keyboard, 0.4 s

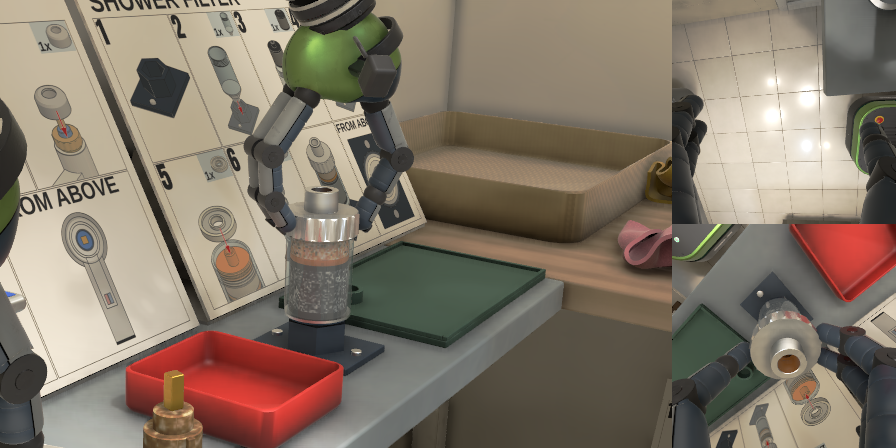R 1 206 829, -8 100 -2, -91 -8 -40, 51, tips 0 -34 145, 12 34 146, -12 34 146. L -159 203 348, -17 99 -1, 65 12 75, 126, tips 0 75 145, 12 -74 147, -12 -74 147. Base. Camera 1179, 1 25 97, 100 -5 0

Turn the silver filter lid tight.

R> d1 f1 s1 e45 x15
